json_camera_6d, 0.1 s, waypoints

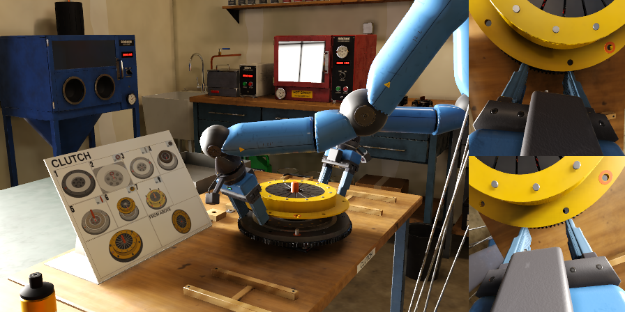R 274 100 1424, -33 94 -9, -65 -16 74, 60. L 45 143 1226, 37 78 50, 66 16 -73, 60. Base. Camera 1343, -1 -97 -23
{"right": {"position": [0.274, 0.100, 1.424], "rotation": [-0.683, -0.304, -0.664, -0.652, -0.157, 0.742], "gripper": 0.060}, "left": {"position": [0.045, 0.143, 1.226], "rotation": [0.653, -0.605, 0.455, 0.660, 0.159, -0.735], "gripper": 0.060}, "base": [0.000, 0.000, 0.000]}

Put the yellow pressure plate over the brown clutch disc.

{"right": {"position": [0.268, 0.102, 1.418], "rotation": [-0.665, -0.310, -0.679, -0.665, -0.167, 0.728], "gripper": 0.060}, "left": {"position": [0.052, 0.147, 1.234], "rotation": [0.652, -0.597, 0.467, 0.666, 0.158, -0.729], "gripper": 0.060}, "base": [0.000, 0.000, 0.000]}
